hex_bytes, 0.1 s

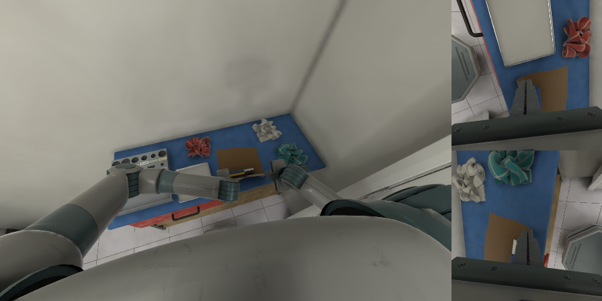R 215 755 330, -9 89 44, 19 45 -87, 2. L -17 755 285, -10 89 44, -19 -46 87, 2. Base. Head -12 58. Camera 1610, 0 85 53, 100 0 0

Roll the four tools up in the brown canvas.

7FC7C37F17627F1806FFF80583A7F48957EA7F7FFC800800800800800
